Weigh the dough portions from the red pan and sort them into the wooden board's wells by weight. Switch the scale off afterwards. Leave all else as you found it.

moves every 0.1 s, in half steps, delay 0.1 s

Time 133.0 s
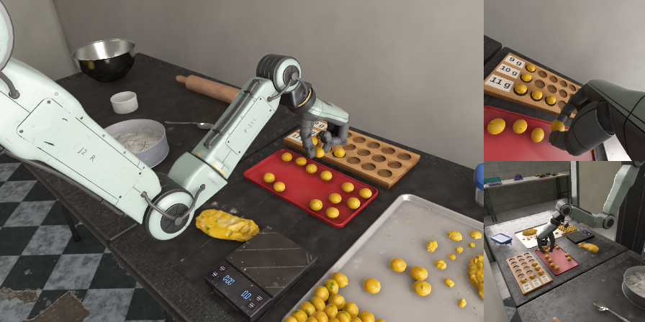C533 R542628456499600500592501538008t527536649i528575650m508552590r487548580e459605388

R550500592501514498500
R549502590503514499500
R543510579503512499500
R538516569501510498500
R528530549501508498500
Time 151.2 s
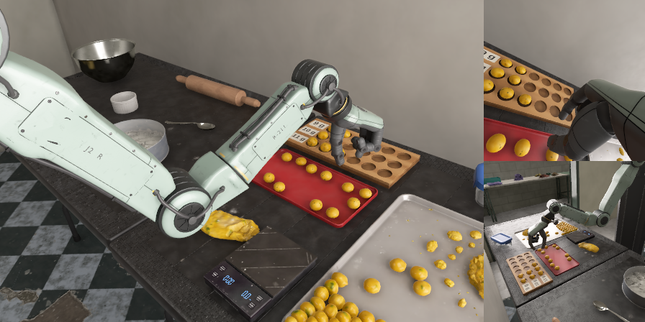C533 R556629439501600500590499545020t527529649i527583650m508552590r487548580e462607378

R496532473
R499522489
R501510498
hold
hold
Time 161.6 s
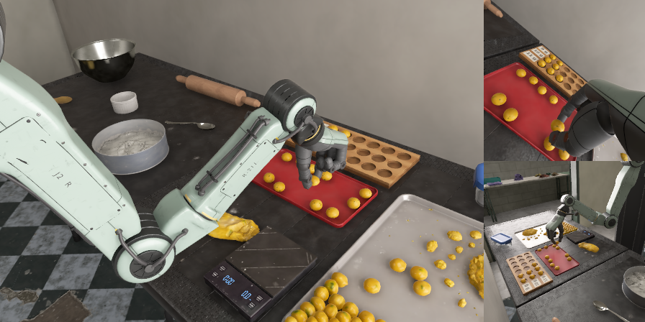C533 R536628428499600499568501573008t527536649i528575650m508552590r487548580e455612371

R560500587
R560500587
R560498587
R561498585
R561500585503502497500
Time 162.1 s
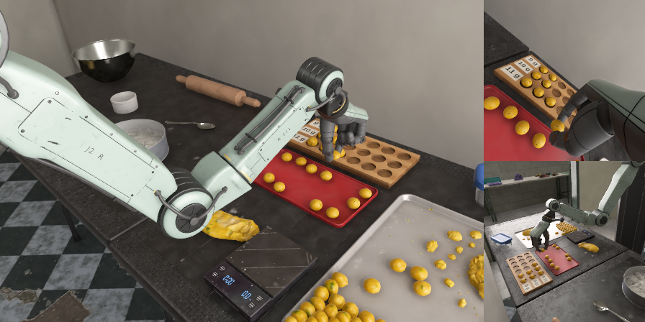C533 R552628453499600499568501573008t527536649i528575650m508552590r487548580e470600386

R559500584
R554500579501502498500
R550500571
R545506561
R539510553
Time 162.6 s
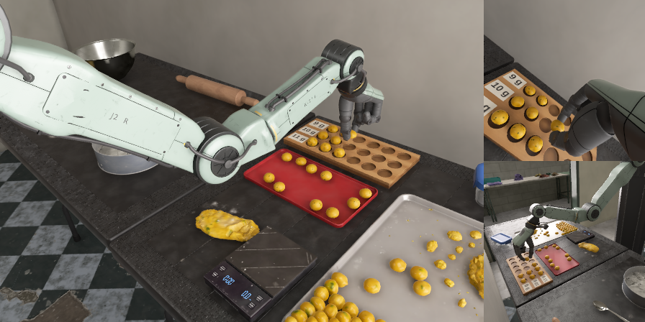C533 R567628474499600499569502573008t527536649i528575650m508552590r487548580e483583400

R535516547
R528526537
R518538523
R510540509
R504534501
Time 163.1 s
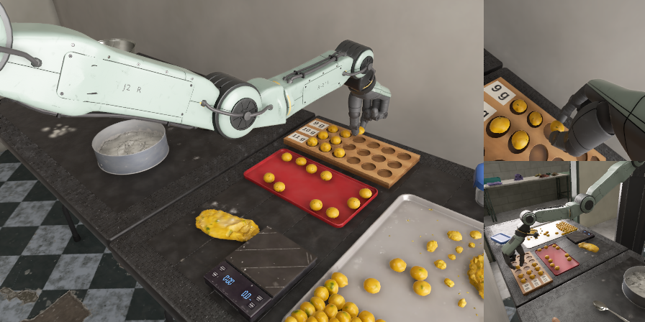C533 R574635485499600499569501573008t527536649i528575650m508552590r487548580e490570407

R501522498
R501508498501502498500
hold
hold
Rt500496500i500504500
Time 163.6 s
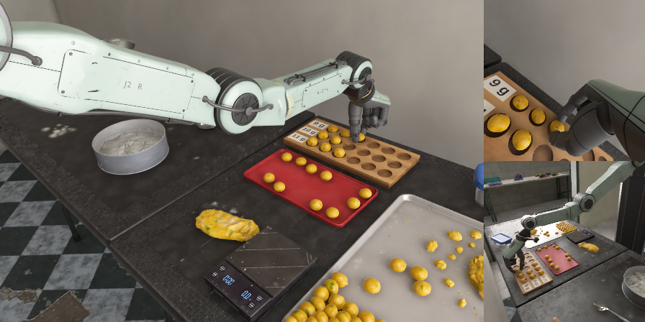C533 R574639485500600500569500572008t527536649i528575650m508552590r487548580e490570407

Rt500493500i500508500
hold
hold
hold
hold
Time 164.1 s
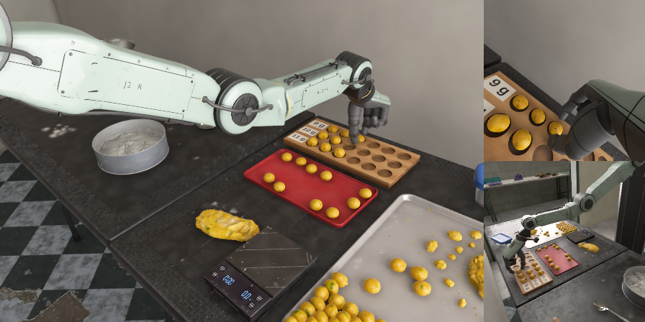C533 R574639485500600500569500572019t527529649i528583650m508552590r487548580e490570407

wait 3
R500486500
R498470499500498500500
R485460495500492500500
R467458491500488500500
R450466486499482502500
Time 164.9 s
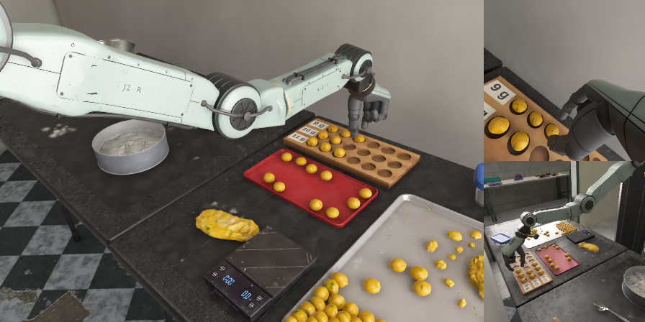C533 R572632484501600500567500575019t527529649i528583650m508552590r487548580e487576405

R432478482499474502500
R423490479499472502500
R418498480499468502500
R416500479499466502500
R415502478499466502500
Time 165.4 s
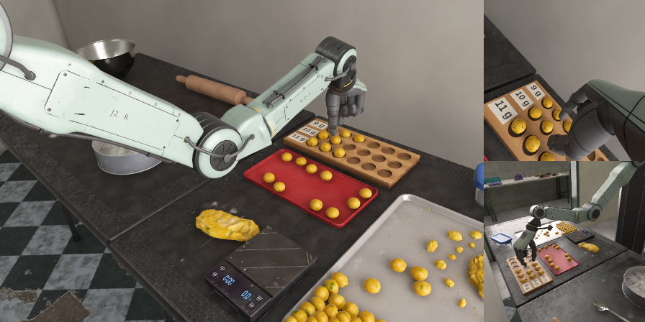C533 R553627479501600500546499589019t527529649i528583650m508552590r487548580e476591397

R415504478499464502500
R411506477499464504500
R415512478499468504500
R427522480499474502500
R444528484499480502500
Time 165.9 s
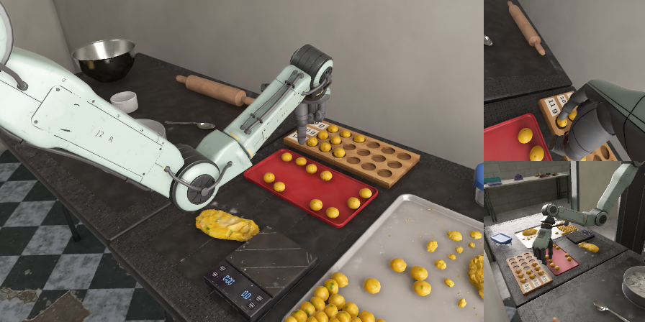C533 R529629473501600501516499599019t527529649i528583650m508552590r487548580e465602390

R469530492499488502500
R488528498499494502500
R496516501499496502500
hold
hold
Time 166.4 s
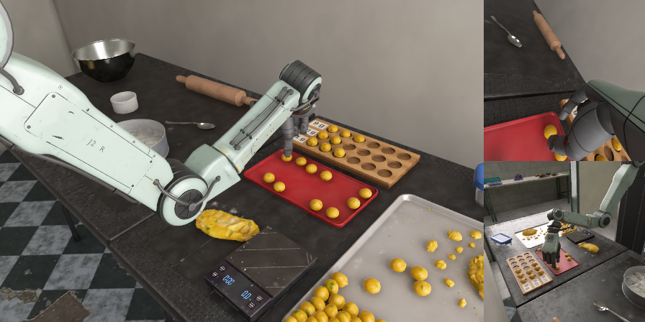C533 R523635471500600500507500600019t527529649i528583650m508552590r487548580e463604388

hold
R500516500
R500530500
R500534500
R500526500
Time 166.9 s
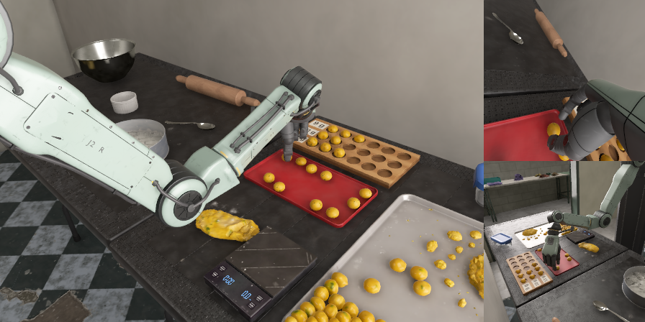C533 R523640471500600500507500600019t527529649i528583650m508552590r487548580e462604387

R500514500
R500504500
hold
hold
Rt500506500i500493500
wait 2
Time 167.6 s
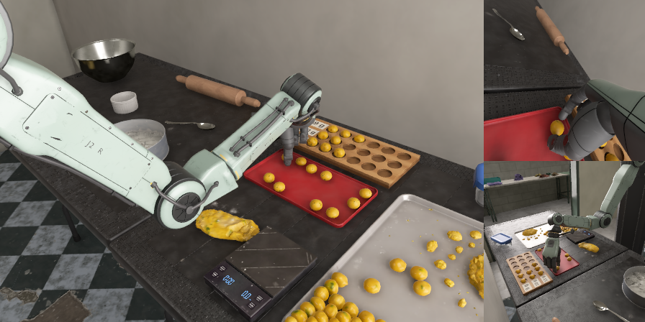C533 R523642471500600500507500600015t527532649i528580650m508552590r487548580e462605387

hold
hold
hold
hold
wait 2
R500482500
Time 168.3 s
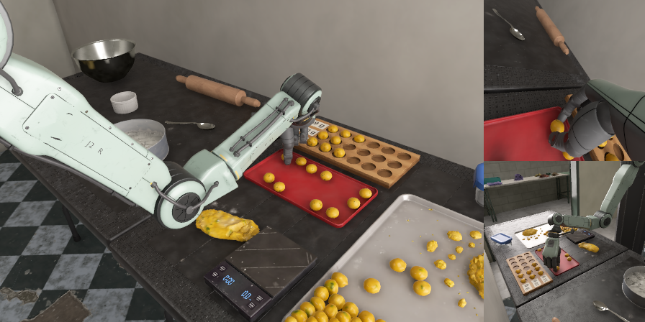C533 R523642471500600500507500600011t527535649i528577650m508552590r487548580e462605387

R500464500
R500460500
R500466500
R500480500
hold
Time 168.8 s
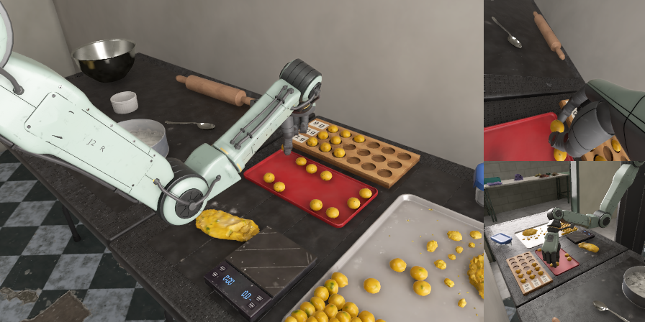C533 R523634471500600500507500600011t527535649i528577650m508552590r487548580e463603388

hold
R498486493500502500500
R496474480500504500500
R490474455500508500500
R483478429499512502500
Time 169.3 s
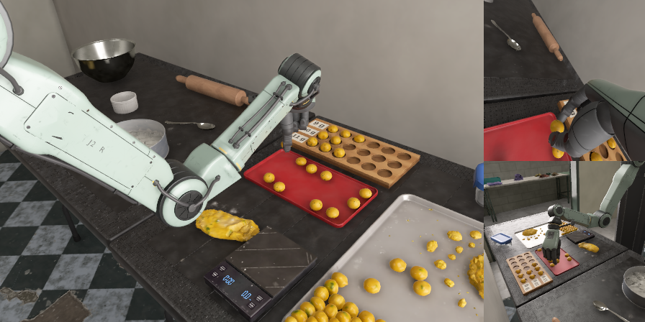C533 R522630466500600500511500599011t527535649i528577650m508552590r487548580e461605386

R479486411499516502500
R476494400500518500500
R474500395498520499500
R475502395497520501500
R475502395497522501500
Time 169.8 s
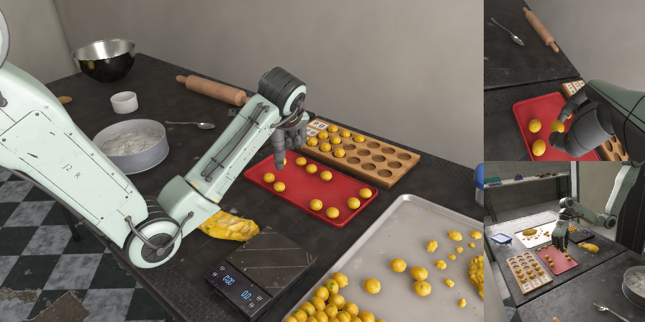C533 R516628439501600501528499596011t527535649i528577650m508552590r487548580e448614370

R475502395497524501500
R475500395497524501500
R475500395497522501500
R477502396497522501500
R477502396497522501500
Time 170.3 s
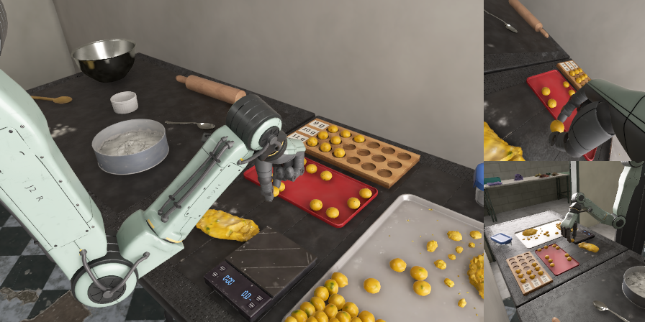C533 R509627410500600501549499587011t527535649i528577650m508552590r487548580e432619357

R475502395497522501500
R474502399497520501500
R478508407497518501500
R481516418497514501500
R485526436498510499500
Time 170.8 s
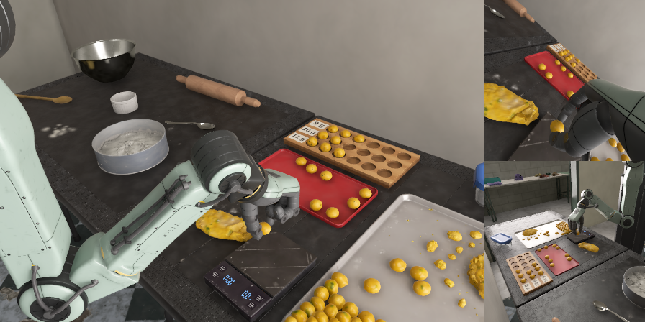C533 R502629384500600501563499577011t527535649i528576650m508552590r487548580e416619353

R492534455498508499500
R495534475497506501500
R497528491
R499516497
hold
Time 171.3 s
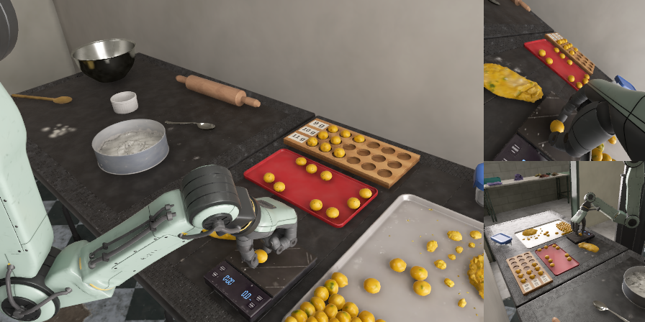C533 R501637378500600500566500575011t527535649i528576650m508552590r487548580e408619353

hold
hold
Rt500494500i499507500
hold
Ri500506500
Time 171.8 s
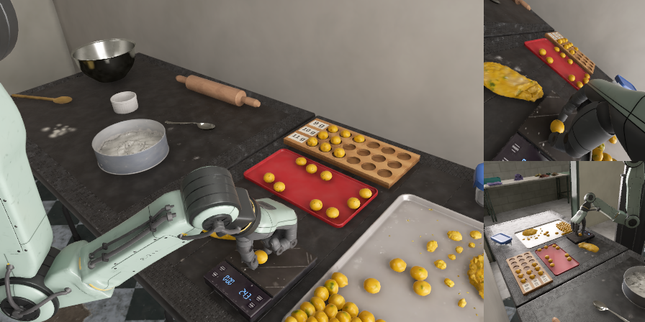C533 R501637378500600500566500575017t527531649i527581650m508552590r487548580e408619353

hold
hold
hold
hold
hold
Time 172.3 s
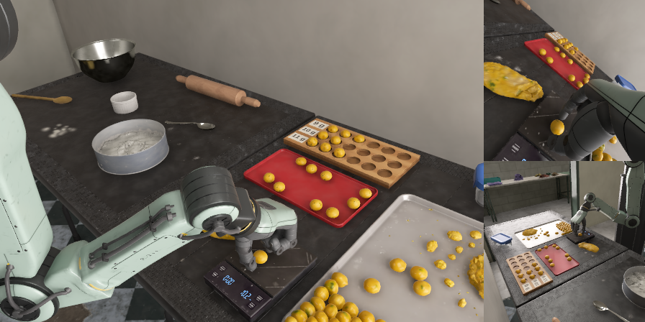C533 R501637378500600500566500575020t527529649i527584650m508552590r487548580e408619353

hold
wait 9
Rt500508500i500491500
hold
hold
hold
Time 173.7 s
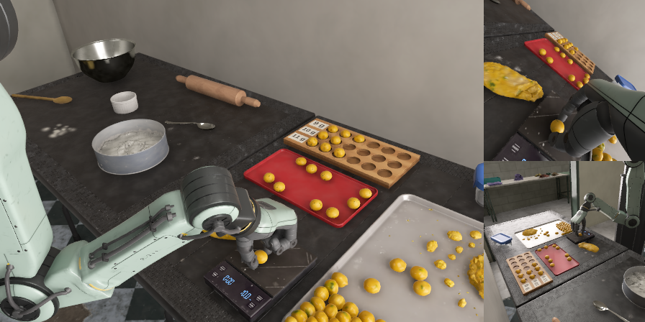C533 R501637378500600500566500575009t527536649i527576650m508552590r487548580e408619353

Rt500501500
hold
hold
hold
hold
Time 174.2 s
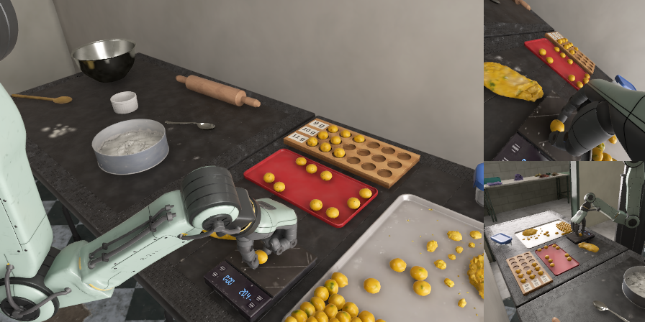C533 R501637378500600500566500575009t527536649i527575650m508552590r487548580e408619353

R500482500
R502464501
R502460501
R500466500
R500480500
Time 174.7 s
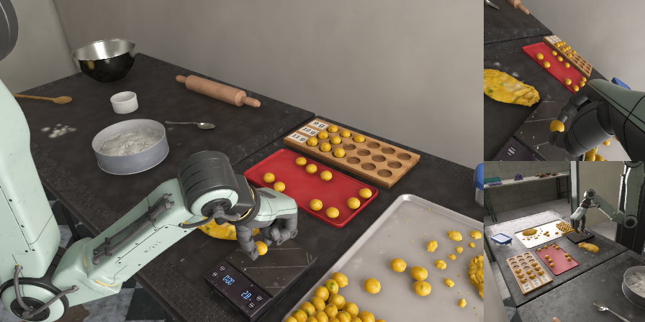C533 R501629378500600500566500575009t527536649i527575650m508552590r487548580e413619353

hold
R500500500
hold
R501500503
R508498513500502500500
R518498527500504500500
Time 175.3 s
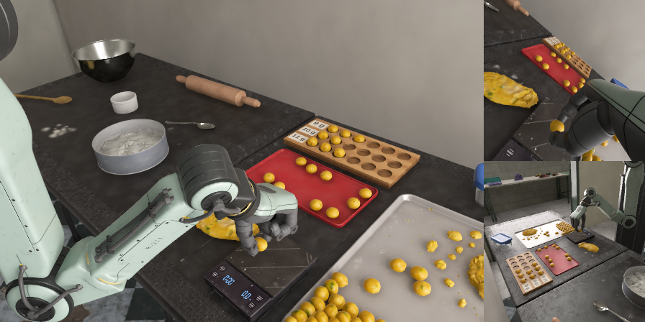C533 R502628378500600500567500575009t527536649i527575650m508552590r487548580e415619353

R531498546500506500500
R542498564500508500500
R548500577501510498500
R554500585501512498500
R557498588503514499500
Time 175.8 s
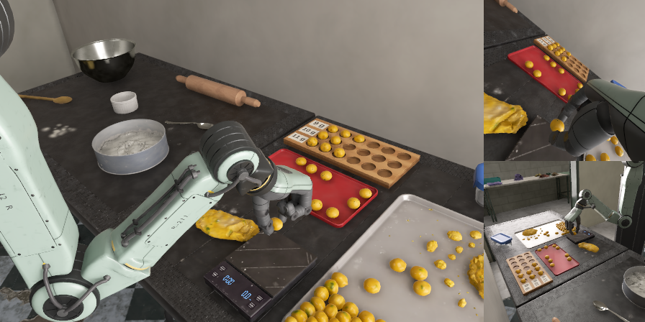C533 R512628394500600499572501569009t527536649i527575650m508552590r487548580e427619355

R557498588503514499500
R557500588501516498500
R557500588501516498500
R555498588503516499500
R557498588503516499500
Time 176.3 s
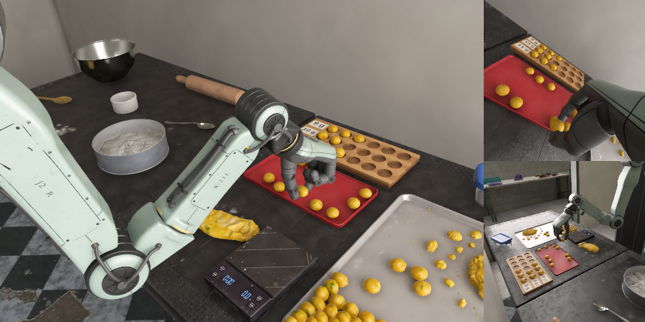C533 R528628419499600499581501558009t527536649i527575650m508552590r487548580e444616366

R557500588501518498500
R557500588501518498500
R557498588501516498500
R558498586501516496500
R558500586503516497500
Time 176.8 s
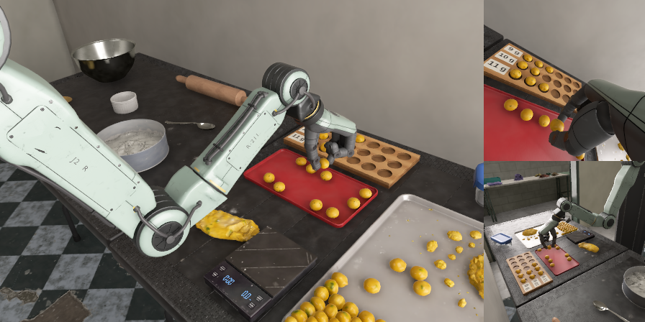C533 R544628443499600499589501545009t527536649i527575650m508552590r487548580e459607382

R558500586503516499500
R558500586501514498500
R557502584501512498500
R550512578501512498500
R542520564501510496500
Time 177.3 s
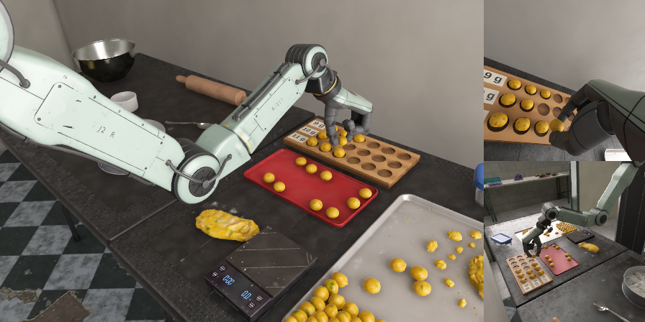C533 R559628467499600499595501532008t527536649i527575650m508552590r487548580e472592400

R528534543503506497500
R518542523503504499500
R508538507
R504528501
R501518498
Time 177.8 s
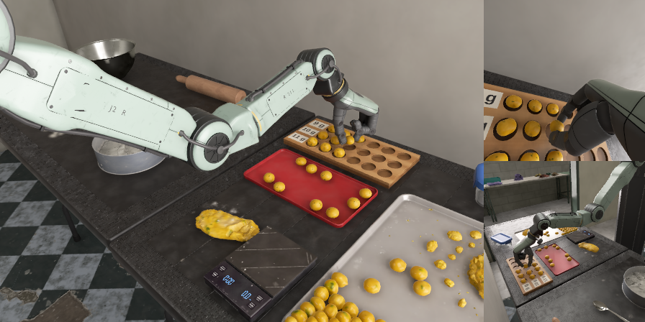C533 R565637476499600500596501528008t527536649i527575650m508552590r487548580e475587404

hold
hold
hold
Rt500493500i500508500
hold
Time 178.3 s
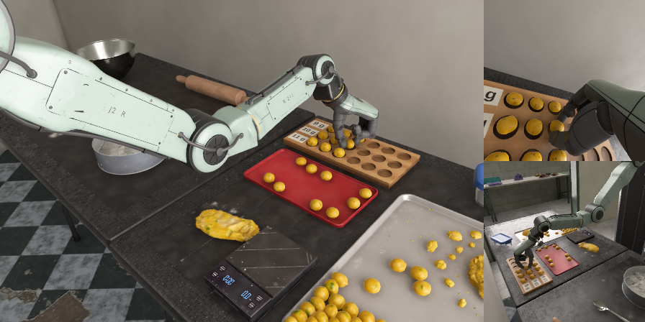C533 R565639476500600500596500528010t527535649i527576650m508552590r487548580e475587404

Ri500507500
hold
hold
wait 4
R500484500
R498468499500498500500
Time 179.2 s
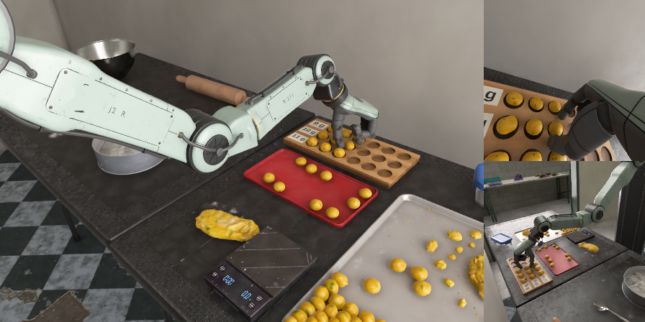C533 R565639476500600500596500528020t527529649i527583650m508552590r487548580e475587404

R490458492500486500500
R480460485500472500500
R473470479500466500500
R470482477500464500500
R468490477500464500500
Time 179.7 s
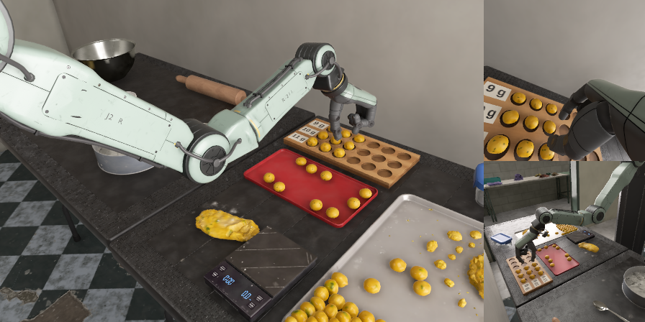C533 R560629472500600500588500547020t527529649i527583650m508552590r487548580e472593398

R470494477499464502500
R470498477499464502500
R471498478499464502500
R471500478499464502500
R471500480501466503500
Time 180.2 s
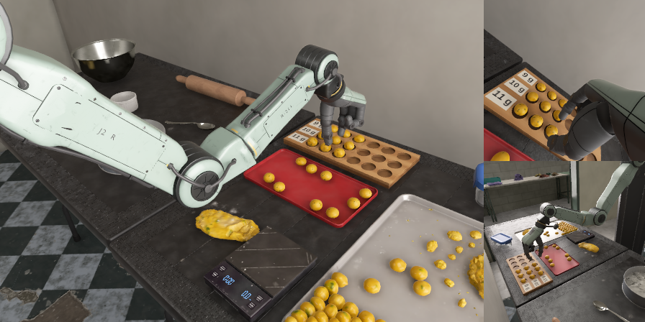C533 R552627466501600500567500574020t527529649i527583650m508552590r487548580e470599390

R471502480501466503500
R471504478500464500500
R470508477500464500500
R468510477499464502500
R468516477499466502500
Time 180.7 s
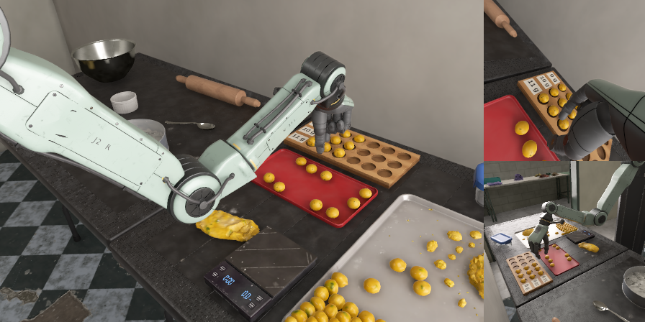C533 R543629460501600500538499592020t527529649i527583650m508552590r487548580e469602385

R470522477499468502500
R480528485499474502500
R490528492499482502500
R497518497499490502500
hold
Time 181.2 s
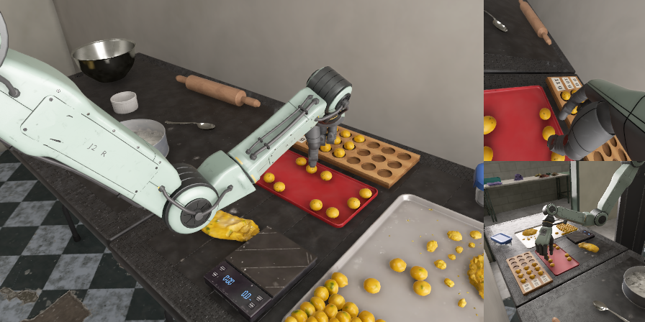C533 R537635456500600500514500599020t527529649i527583650m508552590r487548580e468603382

hold
hold
R500514500
R499530502
R500534500
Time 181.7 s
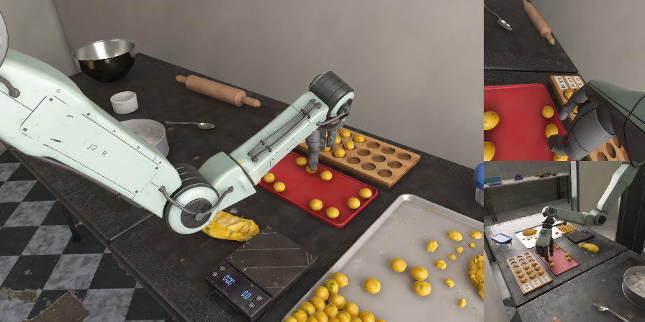C533 R537638456500600500514500599020t527529649i527583650m508552590r487548580e468603382

R500526500
R498516499
hold
hold
Rt500506500i500493500
hold
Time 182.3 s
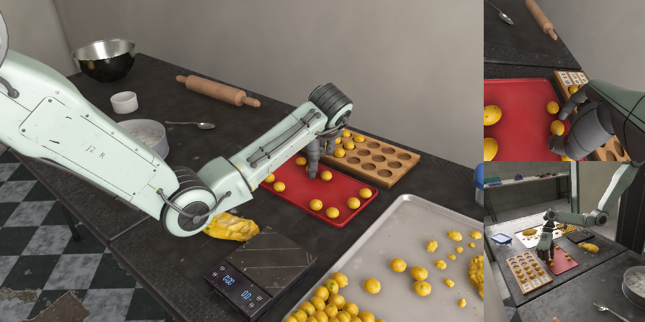C533 R537642456500600500514500599019t527529649i527583650m508552590r487548580e467604381

Ri500493500
Ri500495499
Ri500498500
Ri500500499
Ri500501500
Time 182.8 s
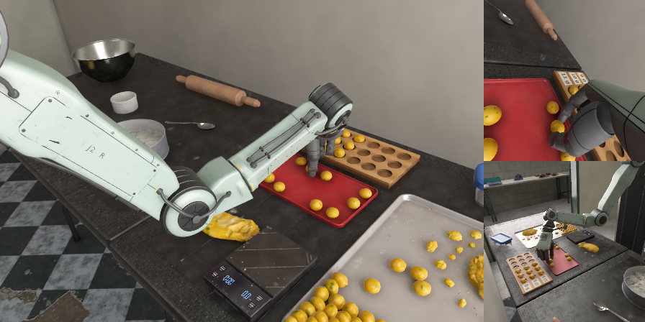C533 R537642456500600500514500599010t527534649i527575650m508552590r487548580e467604381

hold
hold
R500482500
R500464500
R502460501
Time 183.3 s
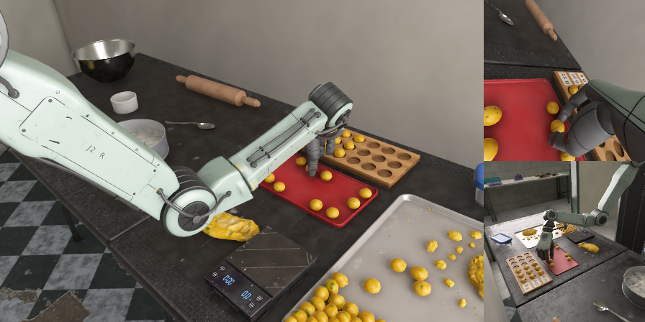C533 R537639456500600500514500599011t527534649i527576650m508552590r487548580e468603382

R500466500
R500480500
R500494500
hold
hold
R496486492500502500500
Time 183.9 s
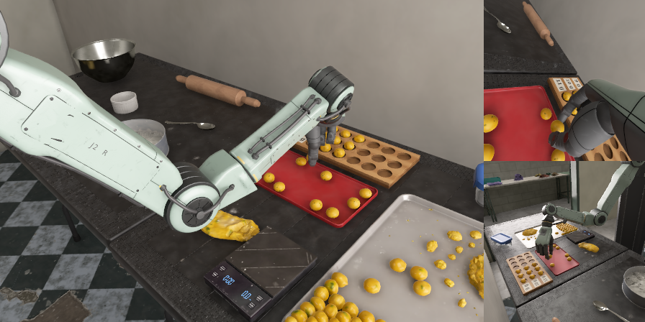C533 R537634456500600500514500599011t527534649i527576650m508552590r487548580e469603382

R492474480500504500500
R479472455500508500500
R467478432500512500500
R460488415500516500500
R456496403499520502500
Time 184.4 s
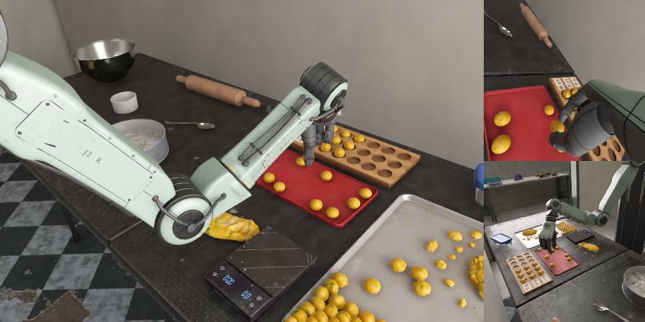C533 R532628444501600501521499598011t527534649i527576650m508552590r487548580e461609374

R453500400499522502500
R455502401497522501500
R455502401497522501500
R455502401497522501500
R453502400499524502500
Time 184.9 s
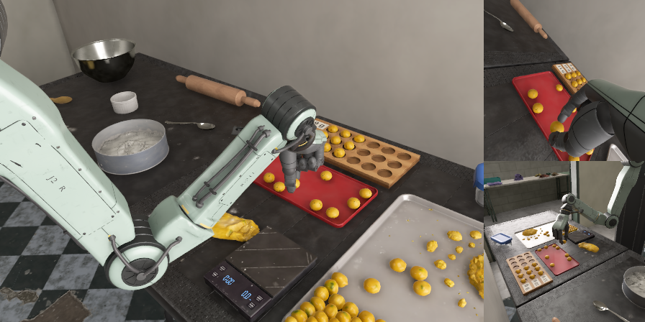C533 R520627417501600501541499591011t527534649i527576650m508552590r487548580e441617360

R453502400499524502500
R455502401497522501500
R456502403497520501500
R458508410497518503500
R463516421497516503500
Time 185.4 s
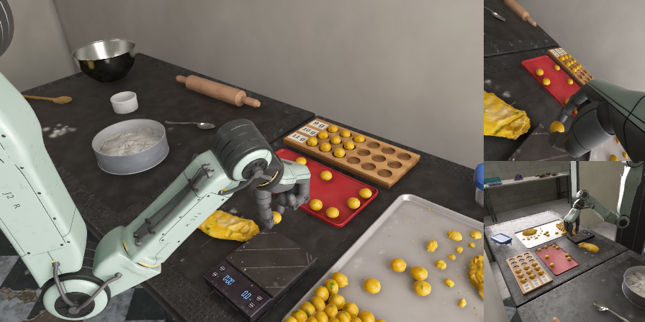C533 R507628390501600501560499580011t527534649i527576650m508552590r487548580e421619353

R472526438497512501500
R480534458498508499500
R489534475497506501500
R495528490
R499516497
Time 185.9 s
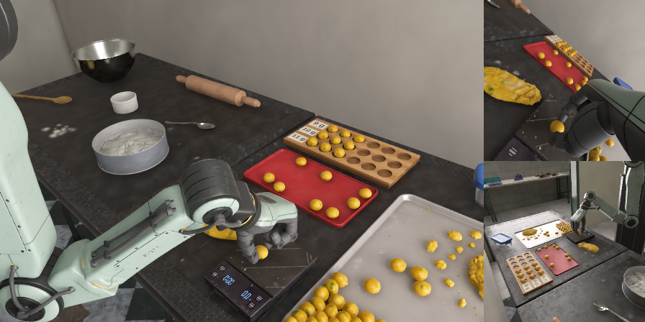C533 R501635378500600500567500575011t527534649i527576650m508552590r487548580e409619353

R500506500
hold
hold
Rt500494500i500507500
hold
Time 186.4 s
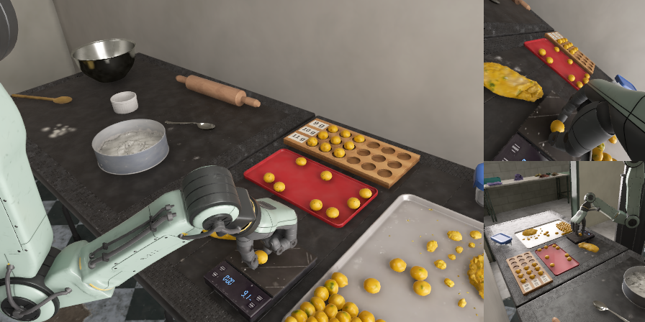C533 R501636378500600500567500575011t527534649i527576650m508552590r487548580e409619353

hold
hold
hold
hold
hold
